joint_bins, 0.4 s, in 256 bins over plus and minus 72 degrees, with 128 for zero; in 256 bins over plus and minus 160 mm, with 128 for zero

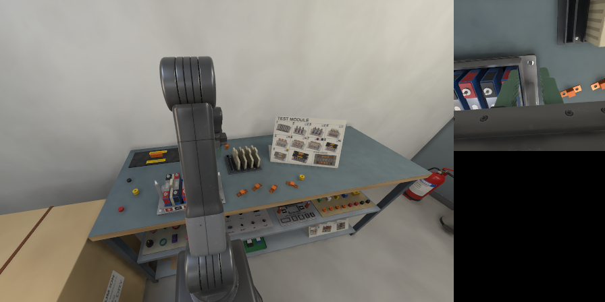R joints 2 32 85 0 63 -2, 545 -80 168, 0 0 -100, 1 -100 0, 28. Torso joints 530. Base. Head -11 38. Camera -84 -17 684, 77 -15 -62, -19 -98 0

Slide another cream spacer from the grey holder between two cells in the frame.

145 142 107 128 134 111 65 128 128 128 128 128 128
